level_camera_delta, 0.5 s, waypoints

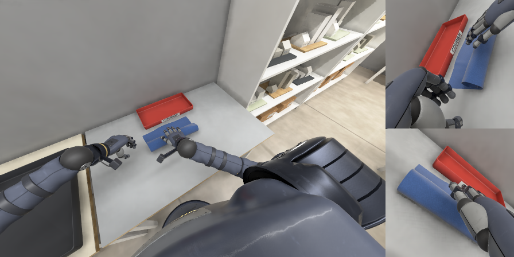R -97 608 326, -7 99 11, -49 -13 86, 29, tips 56 104 74, 27 143 97, 4 153 102, -18 145 97, -40 123 85. L -288 539 265, 3 99 10, -27 10 -96, 30, tips 15 -24 124, 21 -70 126, 4 -69 125, -12 -70 122, -28 -72 109. Base. Head -29 54. Camera 652, 0 81 59, 100 0 0

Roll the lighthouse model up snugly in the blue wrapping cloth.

R500525508500500500501t499500500i500500500m500501500r500500500l500500500 L500500500t500500500i500500500m500500500r500500500l500500500 B500500500 E500499
